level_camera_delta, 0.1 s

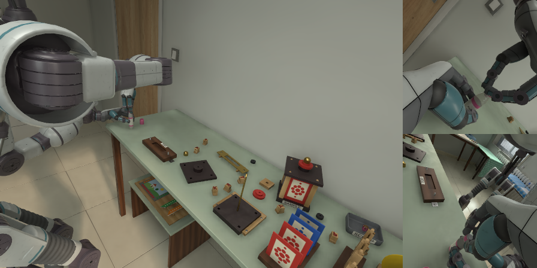R -374 525 1209, 0 100 0, -8 0 -100, 1, tips 20 46 152, 35 73 154, 9 62 151. L -379 592 1210, 92 18 -35, -36 -1 -93, 20, tips 21 -37 153, 32 -78 155, 10 -78 155. Base. Camera 649, 5 47 88, 99 -10 0

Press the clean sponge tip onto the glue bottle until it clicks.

R500501501500500500499t503518494i497489496m500496498 L500501502500500500485t502475492i499514495m499512495
